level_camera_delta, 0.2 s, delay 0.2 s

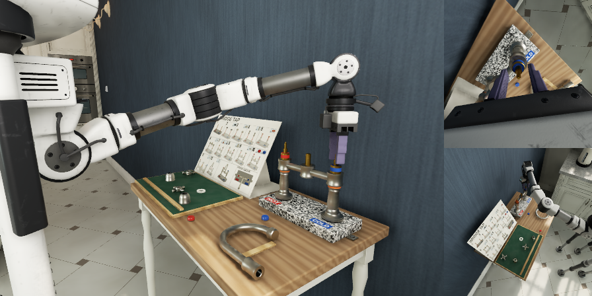R 298 169 676, 0 100 -1, -7 -1 -100, 39. Base. Camera 372, 0 20 98, 100 1 0

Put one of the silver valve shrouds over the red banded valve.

R454468517500494500516 B500500500
